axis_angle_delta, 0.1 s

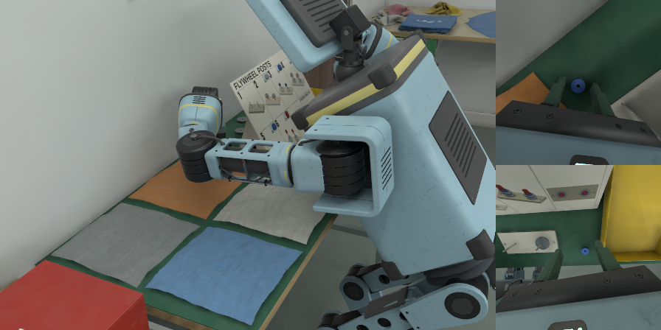R 294 -392 131, -1 1 -100, 20 -98 -1, 61. L 608 -51 16, 20 -22 -95, -74 -67 0, 47. Base. Camera -214 1161 721, 43 -78 -46, -88 -47 -4

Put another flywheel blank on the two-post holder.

left position: 0.1 -0.1 0.0
base: 0.0 0.0 0.0
